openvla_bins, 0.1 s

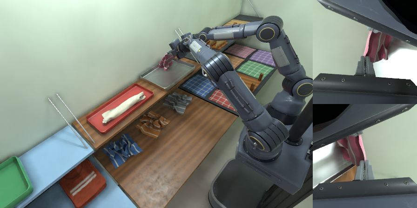R 142 -376 1165, -62 8 78, -37 -91 -20, 2. L 85 -331 1124, -49 -2 87, 57 75 34, 2. Base. Camera 1013, -10 -72 -69

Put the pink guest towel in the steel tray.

133 133 127 127 129 127 1 132 132 127 126 130 128 0 128 128 128
